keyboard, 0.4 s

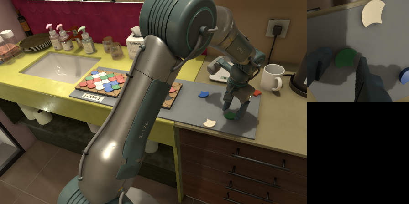R 218 632 631, -10 98 15, -57 -18 80, 46. Base. Camera 1500, -8 67 74, 99 12 0

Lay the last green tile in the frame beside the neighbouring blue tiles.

> a1 f6
